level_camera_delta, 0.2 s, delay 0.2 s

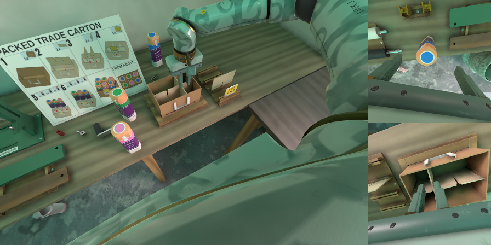R 1 454 425, 0 100 1, -90 0 -44, 20. L -725 377 -50, 0 100 0, 99 0 13, 110. Base. Camera 584, 0 88 48, 100 0 0

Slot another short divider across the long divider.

R561481525498572499500 L500500500 B500500500
